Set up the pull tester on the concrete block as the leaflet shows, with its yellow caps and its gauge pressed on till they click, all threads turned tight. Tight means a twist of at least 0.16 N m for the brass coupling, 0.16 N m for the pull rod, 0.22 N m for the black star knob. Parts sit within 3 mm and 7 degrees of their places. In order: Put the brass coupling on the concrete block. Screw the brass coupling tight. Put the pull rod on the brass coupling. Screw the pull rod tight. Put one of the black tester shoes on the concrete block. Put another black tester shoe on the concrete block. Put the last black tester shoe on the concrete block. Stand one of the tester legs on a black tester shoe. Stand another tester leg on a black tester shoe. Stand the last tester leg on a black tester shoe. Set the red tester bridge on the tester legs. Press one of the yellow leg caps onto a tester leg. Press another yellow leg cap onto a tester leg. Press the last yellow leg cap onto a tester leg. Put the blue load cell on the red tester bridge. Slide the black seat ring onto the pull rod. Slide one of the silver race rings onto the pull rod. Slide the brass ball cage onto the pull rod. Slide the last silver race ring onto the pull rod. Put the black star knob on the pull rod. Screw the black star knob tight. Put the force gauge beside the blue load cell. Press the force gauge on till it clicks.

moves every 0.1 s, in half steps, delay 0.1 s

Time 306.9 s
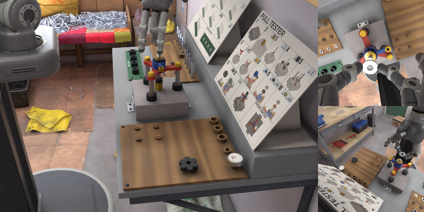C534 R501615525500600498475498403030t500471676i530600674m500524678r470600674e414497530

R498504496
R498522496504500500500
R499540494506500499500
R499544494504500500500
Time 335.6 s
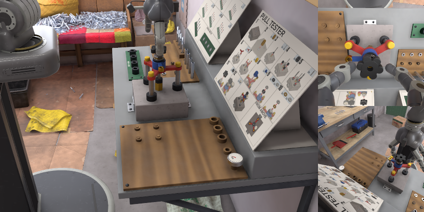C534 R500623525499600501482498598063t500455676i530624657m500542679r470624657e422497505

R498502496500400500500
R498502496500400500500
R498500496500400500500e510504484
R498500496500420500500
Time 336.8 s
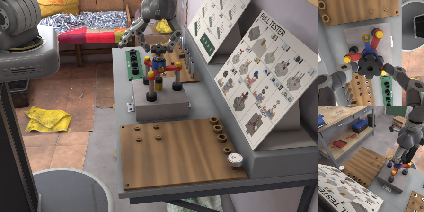C534 R500623525499600500400499506052t500460676i530624657m500535679r470624657e423497499

Rt500506500m500494500
Rt500506500m500494500
Rt500503499i500499501m500494498r500499501
R498500496500502500500t500507498i500494505m500487496r500495504
R498500496500520500500t500512496i500493506m500481493r500493506
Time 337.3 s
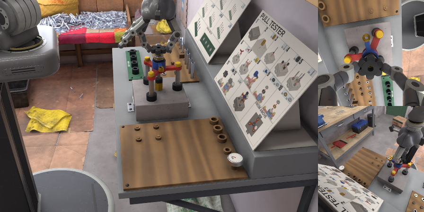C534 R500623525499600500400499507044t500464677i530624657m500531679r470624657e423497499

R498500496500546500500i500492506r500492506
R497500499500572500500t500513497i500492506m500481494r500492506
R499500498500590500500i500492506r500492506
R499500498500598500500i500492505r500492505
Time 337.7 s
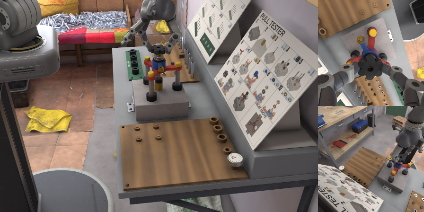C534 R500623525498600500408499540042t500465676i530616664m500530678r470616663e423497500

R499500498500602500500i500492505r500492505
R498500496500600500500i500492505r500492505
R498500496502598499500i500492505r500492505
R498500496500596500500i500492505r500492504
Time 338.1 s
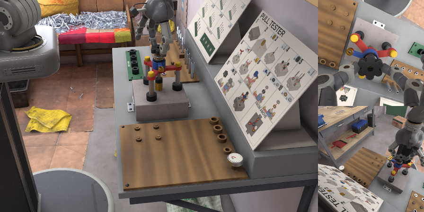C534 R500623525499600501463499593042t500465676i530606670m500530678r470607670e422497503

R498498496500596500500i500492504r500492504
R498500496500596500500r500493504
R498500496500596500500
R498500496500596500500i500497501
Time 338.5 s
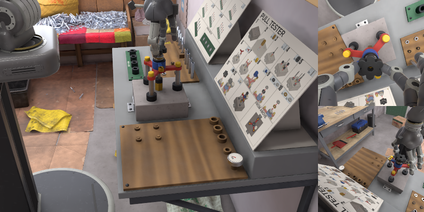C534 R501623525500600501545499589042t500465676i530597675m500530678r470597675e421496506

R498500496500596500500
R498500496500596500500
R498500496500596500500
R496498497499596498500
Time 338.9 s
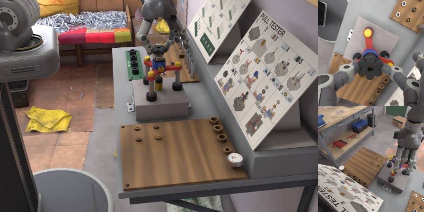C534 R501623525501600501591499542042t500465676i530594676m500530678r470595676e421496508

R496498497499596498500
R498500496502596499500
R498500496502596499500
R498500496500596500500
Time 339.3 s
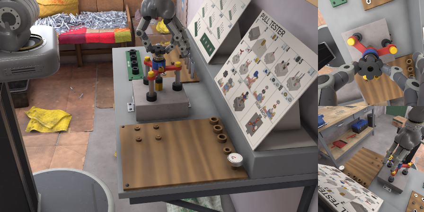C534 R501623525502600500592498460042t500465676i530594676m500530678r470595676e420496510

R496500497500596500500e503502505
R496500497500596500500
R496500495500598500500
R496500497500596500500
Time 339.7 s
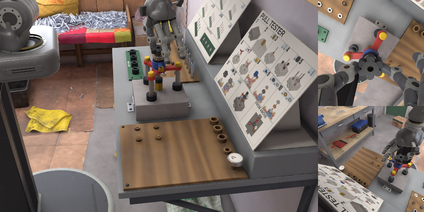C534 R501623525501600499539498408042t500465676i530594676m500530678r470595676e420496512

R496500497500596500500
R496500497500596500500
R496500497500596500500
R496500497499598498500
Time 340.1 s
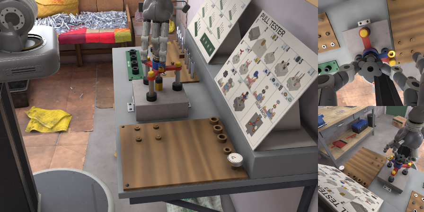C534 R500623525500600498474498403042t500465676i530594676m500530678r470595676e420496513

R496500497499600498500
R497500499500600500500
R499500498500600500500
R498500496500588500500
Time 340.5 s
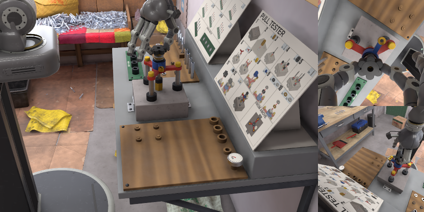C534 R500623525499600499414498450042t500465676i530594676m500530678r470595676e420497515

R496498497500562500500
R498498496500542500500
R499498498500532500500
hold
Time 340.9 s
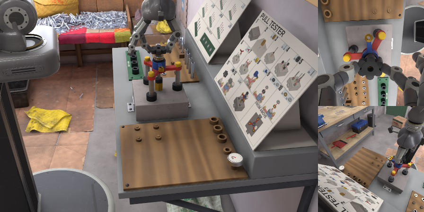C534 R500623525498600499400498500042t500465676i530594676m500530678r470595676e420497517

R498498496500504500500
hold
hold
hold
